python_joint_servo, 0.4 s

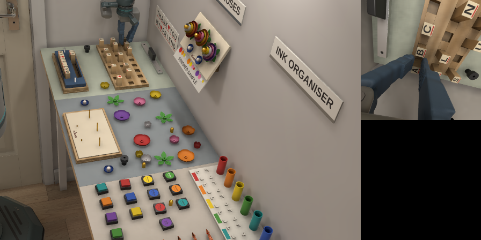R joints -9 69 57 3 53 -66, 750 128 895, 2 5 -100, -96 28 0, 17. Torso joints 300. Base. Camera -222 -1349 1886, 54 57 -62, 79 -60 13
arm.servo_j([-0.161, 1.208, 0.986, 0.053, 0.920, -1.158])
arm.gripper.move(0.017)
torso.move(0.300)
base.move(0.000, 0.000, 0.000)

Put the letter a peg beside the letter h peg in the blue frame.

arm.servo_j([-0.159, 1.101, 1.065, 0.052, 0.948, -1.158])
arm.gripper.move(0.000)
